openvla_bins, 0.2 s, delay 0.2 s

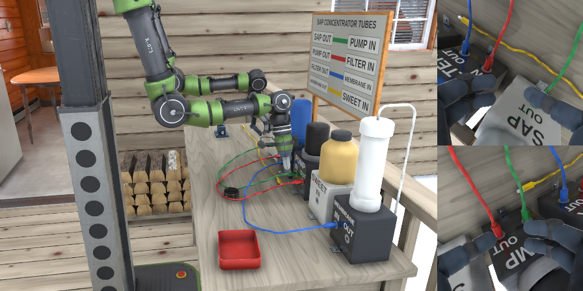R 238 69 1180, 23 69 69, 4 -71 70, 30, tips 0 -24 130, 12 23 130, -12 23 130. L 193 -46 1452, 30 95 4, -42 10 90, 30, tips 0 24 129, 12 -24 130, -12 -23 130. Base. Camera 621, -2 -93 -36

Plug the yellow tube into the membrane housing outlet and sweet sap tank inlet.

126 124 129 128 137 132 60 128 128 128 128 128 128 128 128 128 127 124 134 130 114 125 61 128 128 128 128 128 128 128 128 128 128 128 128
